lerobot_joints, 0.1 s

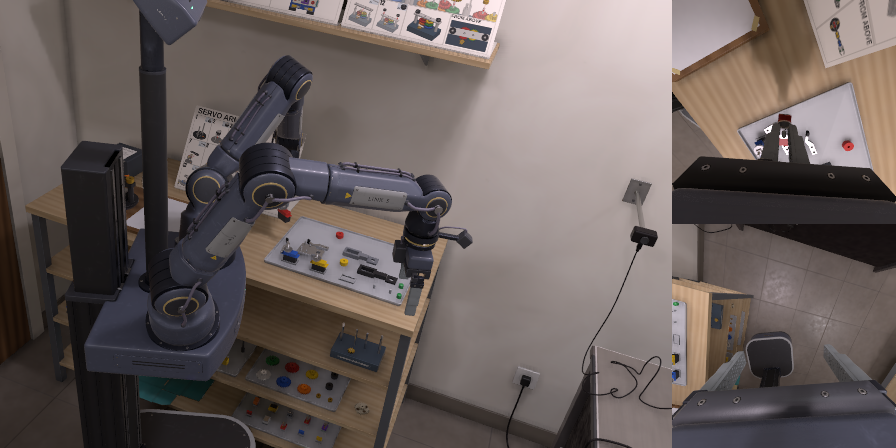R joints -16 30 -7 71 -16 82 13, 528 -189 359, 0 0 -100, 0 -100 0, 110. L joints -1 31 -71 116 34 38 43, 246 490 140, 0 0 -100, 76 65 0, 11. Torso joints 584. Base. Camera 272 -1218 1136, 7 85 -52, 99 -1 13
{"right_j1.pos": -16.1, "right_j2.pos": 30.3, "right_j3.pos": -7.2, "right_j4.pos": 71.4, "right_j5.pos": -16.3, "right_j6.pos": 82.2, "right_j7.pos": 12.6, "right_grip.pos": 100, "left_j1.pos": -1.1, "left_j2.pos": 30.9, "left_j3.pos": -71.5, "left_j4.pos": 116.3, "left_j5.pos": 33.9, "left_j6.pos": 38.3, "left_j7.pos": 43.3, "left_grip.pos": 10, "t1.pos": 584.1, "forward.pos": 0.0, "left.pos": 0.0, "turn_left.pos": 0.0}

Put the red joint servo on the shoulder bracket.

{"right_j1.pos": -16.2, "right_j2.pos": 30.3, "right_j3.pos": -7.2, "right_j4.pos": 71.4, "right_j5.pos": -16.3, "right_j6.pos": 82.2, "right_j7.pos": 12.7, "right_grip.pos": 100, "left_j1.pos": 7.0, "left_j2.pos": 25.8, "left_j3.pos": -70.5, "left_j4.pos": 116.0, "left_j5.pos": 29.8, "left_j6.pos": 38.2, "left_j7.pos": 32.2, "left_grip.pos": 0, "t1.pos": 584.1, "forward.pos": 0.1, "left.pos": -0.1, "turn_left.pos": 0.0}
